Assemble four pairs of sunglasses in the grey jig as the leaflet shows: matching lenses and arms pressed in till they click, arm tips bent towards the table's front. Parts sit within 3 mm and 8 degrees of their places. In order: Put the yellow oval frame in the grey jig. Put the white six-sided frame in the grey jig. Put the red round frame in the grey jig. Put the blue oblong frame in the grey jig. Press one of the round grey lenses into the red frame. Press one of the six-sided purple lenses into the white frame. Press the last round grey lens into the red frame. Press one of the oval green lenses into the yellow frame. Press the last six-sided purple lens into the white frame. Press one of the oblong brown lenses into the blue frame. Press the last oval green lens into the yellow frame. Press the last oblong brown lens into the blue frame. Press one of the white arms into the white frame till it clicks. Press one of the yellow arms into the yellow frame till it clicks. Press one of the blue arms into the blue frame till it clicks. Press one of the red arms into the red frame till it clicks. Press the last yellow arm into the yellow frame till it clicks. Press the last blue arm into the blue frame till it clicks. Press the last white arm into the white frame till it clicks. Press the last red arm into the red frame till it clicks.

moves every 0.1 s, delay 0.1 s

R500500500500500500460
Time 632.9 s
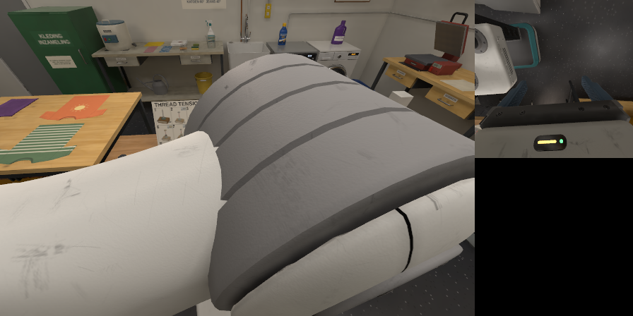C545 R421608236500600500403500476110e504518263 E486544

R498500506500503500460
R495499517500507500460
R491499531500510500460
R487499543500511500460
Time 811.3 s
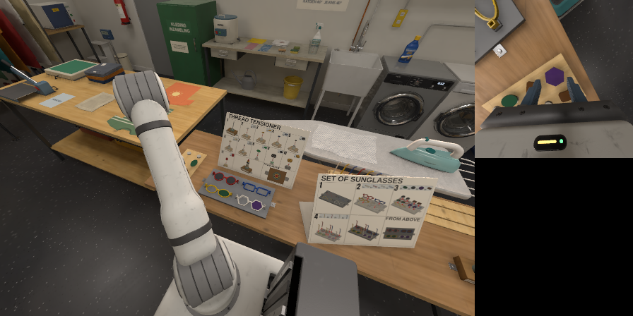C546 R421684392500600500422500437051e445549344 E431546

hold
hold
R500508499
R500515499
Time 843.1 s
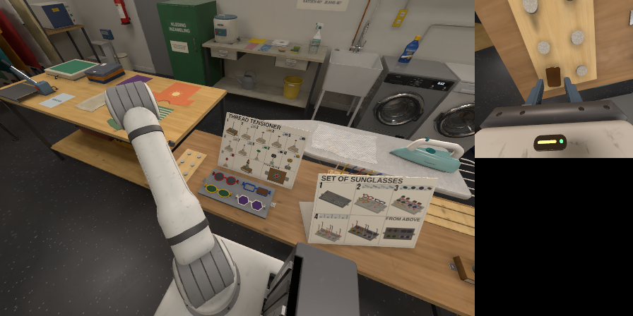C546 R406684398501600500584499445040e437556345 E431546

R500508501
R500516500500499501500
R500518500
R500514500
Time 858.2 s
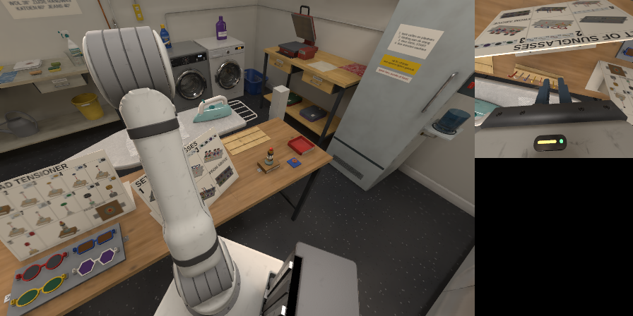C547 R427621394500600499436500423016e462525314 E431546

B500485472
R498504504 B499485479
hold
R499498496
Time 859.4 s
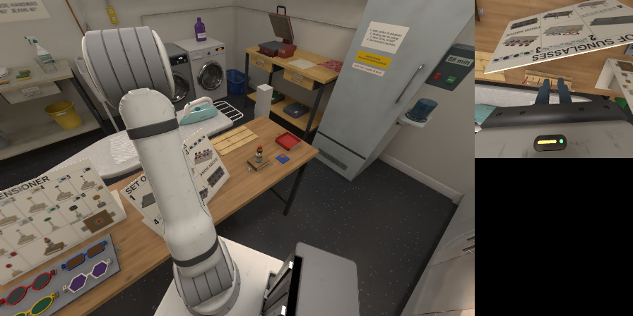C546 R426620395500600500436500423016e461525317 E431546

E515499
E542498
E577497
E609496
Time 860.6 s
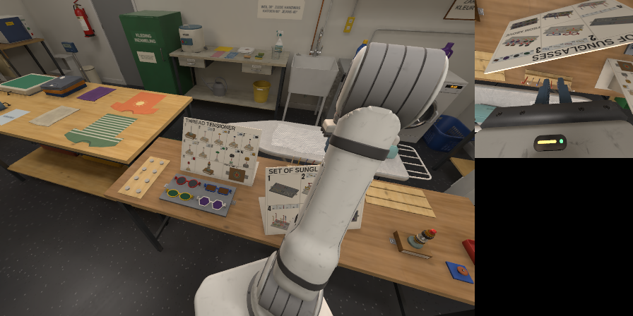C544 R592621382500600500400500507016e548526309 E486544

hold
hold
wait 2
R498505507500502500500
R495512514500505500500
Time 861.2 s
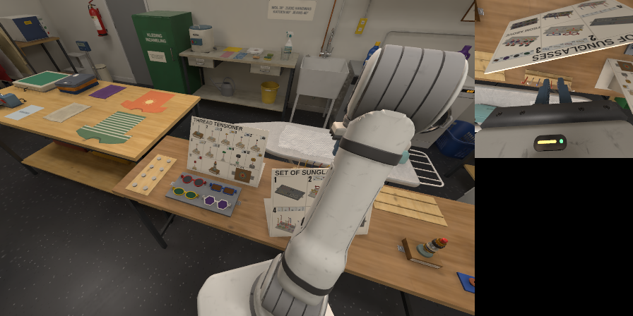C544 R595621380500600500400500510016e550526307 E487544

R492520524500506500500
R490524530501506500500
R488528535501506500500
R487531537501506500500
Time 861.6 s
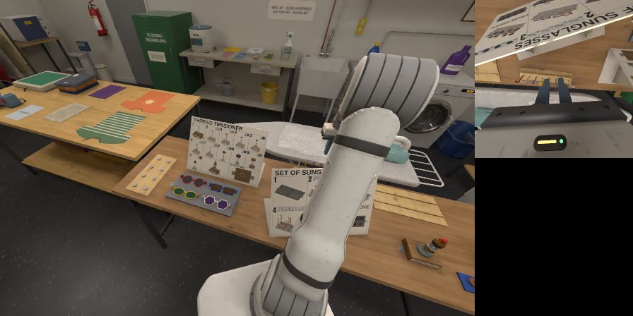C544 R592629390500600501402500518016e551530315 E487544

R487532539501506499500
R487531539501506499500
R488531538501506500500
R488530537501506500500
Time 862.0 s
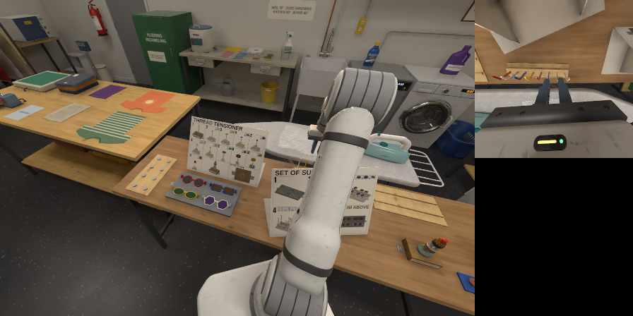C544 R587642406501600501404501527016e553539329 E487544

R489527533501506500500
R490522528501506500500
R493516521
R496512514
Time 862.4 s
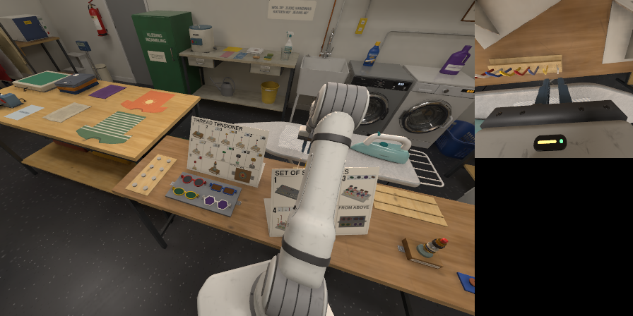C544 R582653419501600501406500535016e553550341 E487544

R498506507
hold
hold
hold
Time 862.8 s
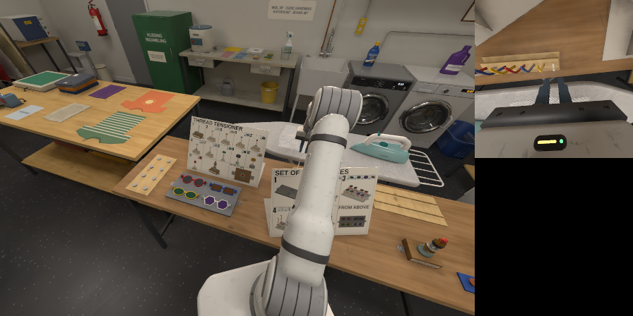C544 R582655422501600502406500535016e553554344 E487544

R499508498500501500500
R498518497
R498530497500501500500
R499536499
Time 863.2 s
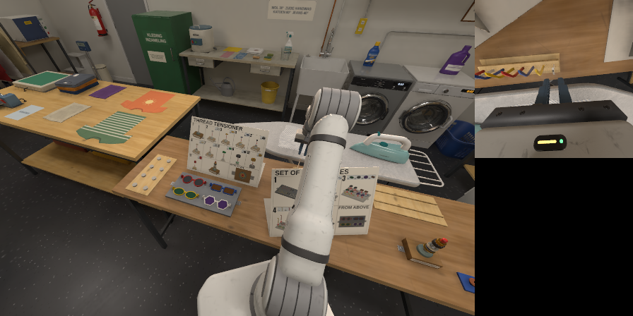C544 R581660422501600502407500536016e553555345 E487544

R500538499
R500534500
R500526500
R500519500
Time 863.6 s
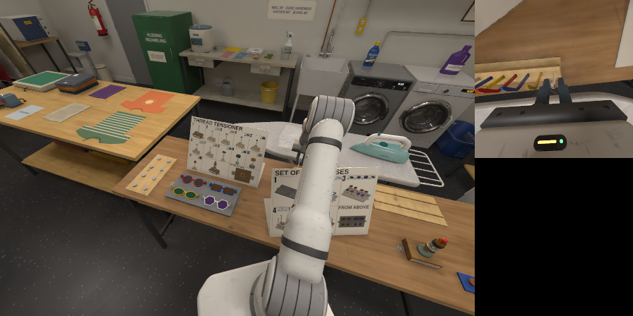C544 R581675421501600502407500536016e555561349 E487544

R500509500
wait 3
R500500500
R500500500500500500484
hold
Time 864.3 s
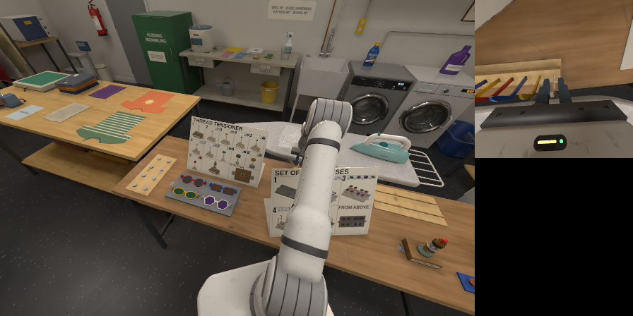C544 R581679421501600502407500536016e555564351 E487544

hold
hold
hold
hold
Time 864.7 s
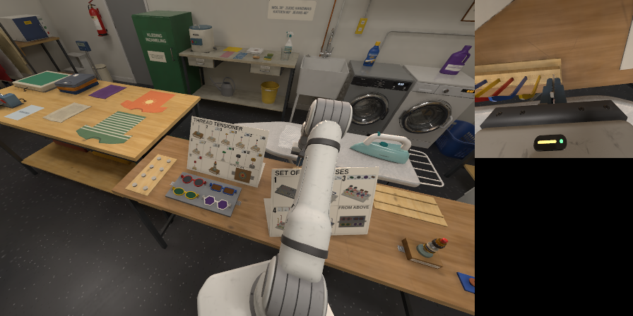C544 R581679421501600502407500536003e555564351 E487544

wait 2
R500493500
R500485500
R500478499
R498476497
R485474490
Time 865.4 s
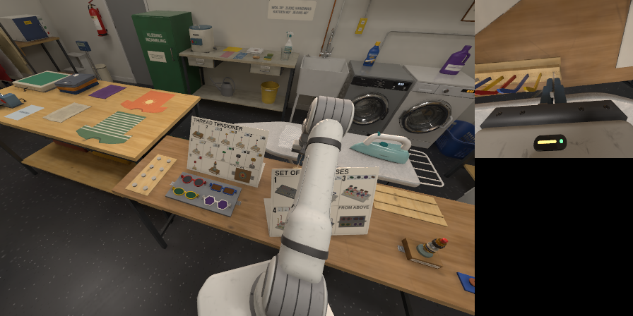C544 R581674421501600502407500536003e555561349 E487544

R469474482
R458477475
R455481473
R455483472499499501500
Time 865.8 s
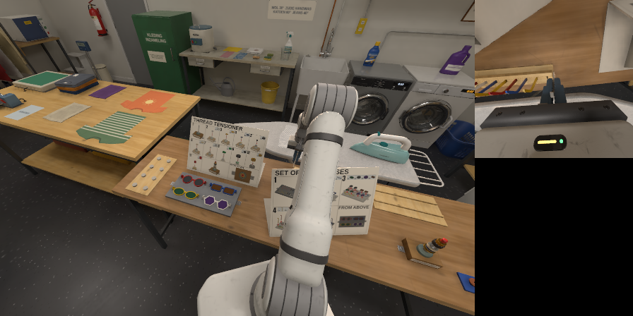C544 R570663415501600503407500536003e548550342 E487544

R454484473
R453486473
R452489474
R451494475
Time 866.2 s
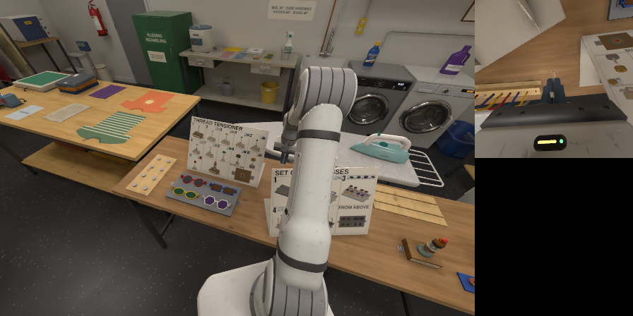C544 R551657404501600502406500535003e538539333 E487544

R450498477499499500500
R449502478
R448504481
R448505482
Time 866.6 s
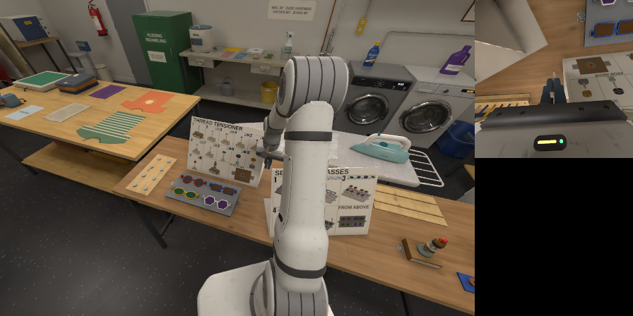C544 R530656394501600501406501535003e528533326 E487544

R448506483499499501500
R448506484
R447507485
R446507486
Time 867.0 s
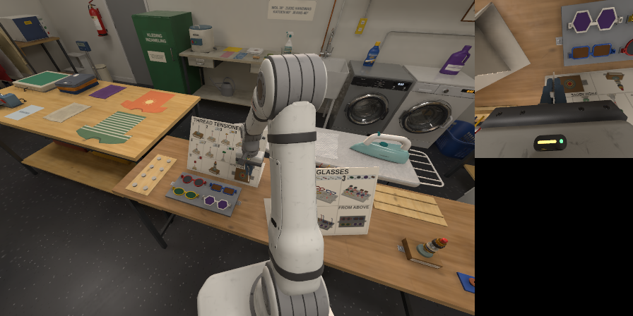C544 R508658387501600501406501534003e518532324 E487544

R446507487
R446506490500499501500
R446506492
R446506493499499501500
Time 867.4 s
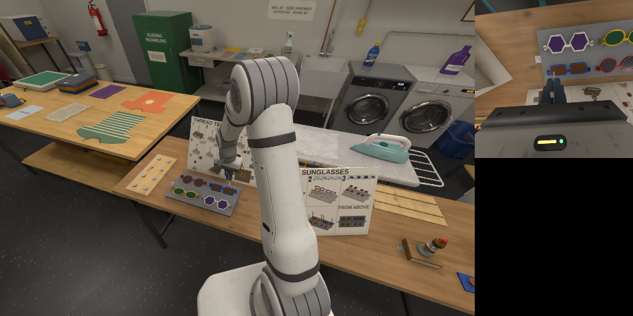C544 R486661382501600501406500533003e507533323 E487544

R447507493
R452507494
R460507495
R474509497
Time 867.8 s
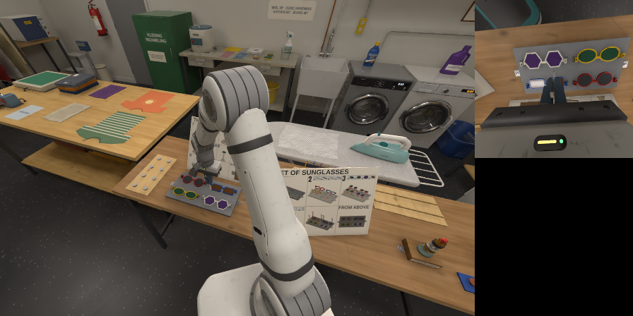C544 R464664379500600500405500533003e495537324 E487544

R487512499
R496509500
R499503500
hold
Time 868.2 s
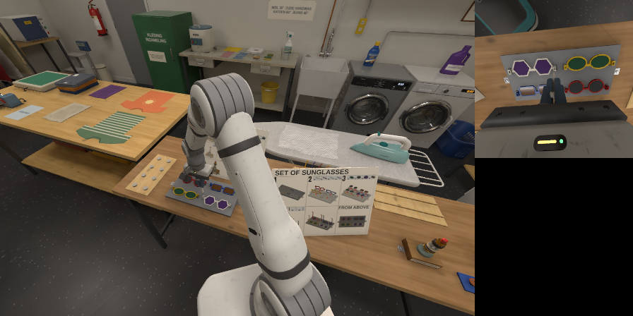C544 R457668378500600500405500533003e490541326 E487544

hold
R500505500
R499511501
R499513501
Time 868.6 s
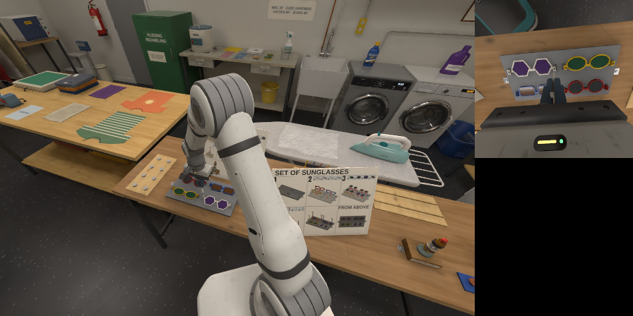C544 R457669379500600500405500533003e490541326 E487544

R499511500500501500500
R499509500
R500508500
R500508500
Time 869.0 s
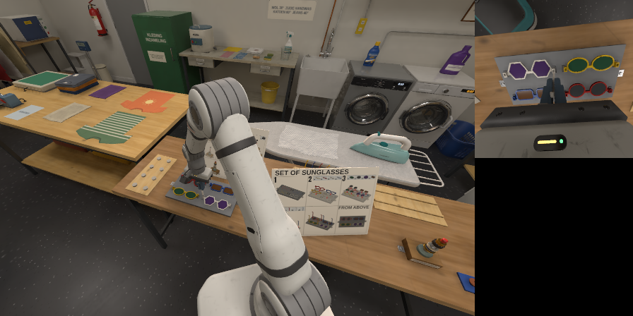C544 R456674379500600500406500533003e488544329 E487544

R501507500
hold
hold
R502504499500500499500
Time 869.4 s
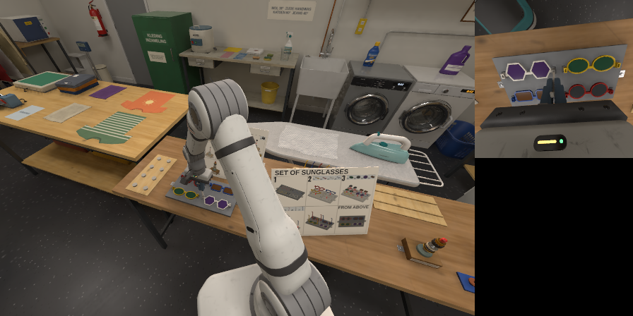C544 R456675379499600500406499533003e488545330 E487544

R502502499
R501502501
R499501503
R498499501
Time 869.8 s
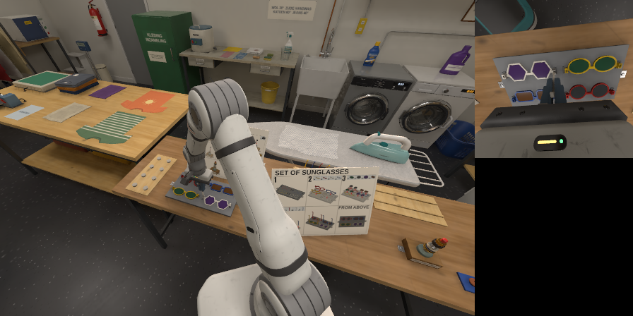C544 R456675379500600500406500533003e488545329 E487544

R498499499
R500500499
R501501500
R501503501
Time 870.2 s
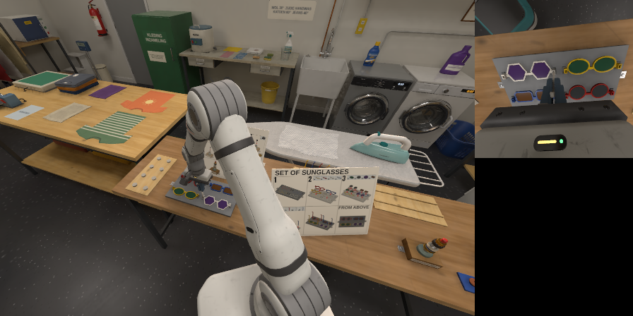C544 R456675378500600500406500533003e488545329 E487544

R501503501
hold
R500501500
hold
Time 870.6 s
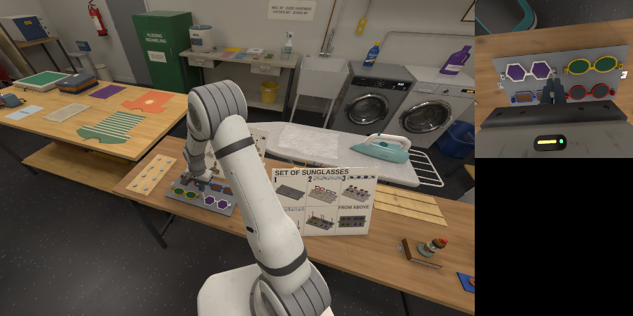C544 R456676379500600500406500533003e488545330 E487544

hold
R500504500
R500507500
R500509500
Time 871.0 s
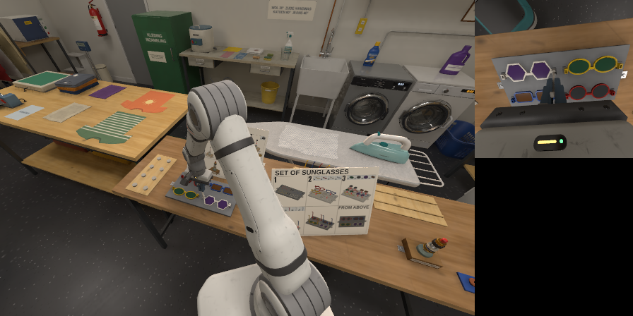C544 R456676379500600500406500533003e487545330 E487544

R500510500
R501510501
hold
hold
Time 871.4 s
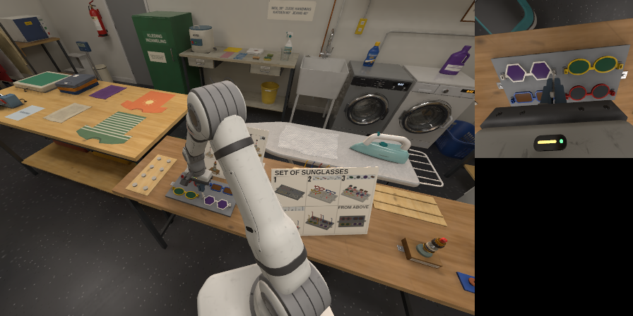C544 R456677379500600500406500533003e487546331 E487544

R501506500
R501502500
R501499500
R501497501
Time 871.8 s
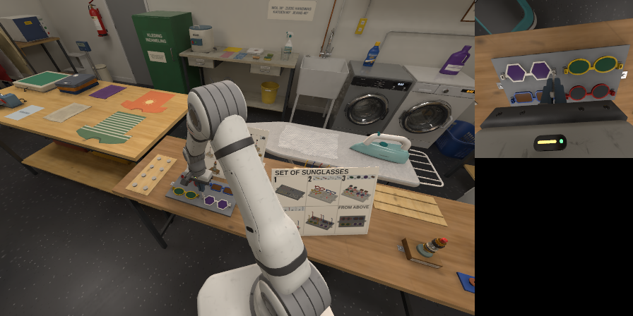C544 R456676379500600500406500533003e488545330 E487544

R500496501
hold
hold
hold
